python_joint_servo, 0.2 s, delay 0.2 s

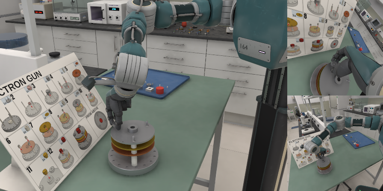R joints 91 9 -106 74 81 -109 158, 568 -36 118, 1 1 -100, -8 -100 -1, 16, tips 15 29 124, 24 59 125, 5 60 125, -10 43 56, -22 42 51. Torso joints 753. Base. Camera 805 635 523, -40 -82 -41, -90 44 -1
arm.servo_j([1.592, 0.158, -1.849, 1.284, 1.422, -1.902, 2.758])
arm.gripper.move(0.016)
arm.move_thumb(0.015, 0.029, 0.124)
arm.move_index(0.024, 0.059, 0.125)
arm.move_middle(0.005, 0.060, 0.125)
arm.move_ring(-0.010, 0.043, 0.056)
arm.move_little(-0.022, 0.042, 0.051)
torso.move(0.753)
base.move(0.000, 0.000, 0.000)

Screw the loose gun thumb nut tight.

arm.servo_j([1.591, 0.163, -1.847, 1.306, 1.419, -1.896, 2.737])
arm.gripper.move(0.020)
arm.move_thumb(0.015, 0.026, 0.124)
arm.move_index(0.024, 0.062, 0.125)
arm.move_middle(0.005, 0.063, 0.126)
arm.move_little(-0.021, 0.041, 0.051)
